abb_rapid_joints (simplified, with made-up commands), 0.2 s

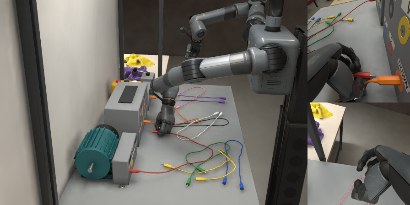R joints 99 121 -110 123 -114 81 -42, 410 -472 204, 36 6 -93, -29 -94 -17, 10, tips 17 28 108, 26 64 109, 6 44 75, -13 40 67. L joints 80 21 -100 69 -108 94 10, 525 75 5, 38 8 -92, 39 -91 8, 10, tips 18 -28 107, 26 -65 109, 6 -44 75, -13 -41 66. Torso joints 728. Base. Camera 388 1640 847, 9 -91 -40, -99 -11 1
T_ROB_R: MoveAbsJ [99.4,120.9,-109.8,123.0,-114.0,81.2,-41.5], v10, fine, tool0;
T_ROB_R: g_MoveTo 9.8;
T_ROB_R: Set_thumb [16.9,27.9,107.8];
T_ROB_R: Set_index [25.5,64.2,108.7];
T_ROB_R: Set_middle [5.6,44.1,74.7];
T_ROB_R: Set_ring [-13.1,40.0,66.7];
T_ROB_L: MoveAbsJ [79.5,21.5,-99.9,68.9,-107.8,94.1,9.5], v10, fine, tool0;
T_ROB_L: g_MoveTo 9.7;
T_ROB_L: Set_thumb [17.9,-28.0,107.5];
T_ROB_L: Set_index [25.6,-64.7,109.1];
T_ROB_L: Set_middle [5.6,-43.8,74.6];
T_ROB_L: Set_ring [-13.2,-40.7,66.4];
Set_torso [727.8];
Set_base [0.0,0.0,0.0];

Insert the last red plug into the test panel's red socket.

T_ROB_R: MoveAbsJ [99.4,120.7,-109.8,122.9,-113.9,81.2,-41.5], v10, fine, tool0;
T_ROB_R: g_MoveTo 9.7;
T_ROB_R: Set_index [25.6,64.1,108.7];
T_ROB_R: Set_middle [5.6,44.1,74.9];
T_ROB_R: Set_ring [-13.3,40.7,66.2];
T_ROB_L: MoveAbsJ [78.8,20.7,-100.2,67.6,-108.1,93.4,9.1], v40, fine, tool0;
T_ROB_L: Set_thumb [16.5,-28.3,107.7];
T_ROB_L: Set_index [25.3,-65.2,109.2];
T_ROB_L: Set_middle [5.6,-44.2,74.4];
T_ROB_L: Set_ring [-13.3,-40.7,66.5];
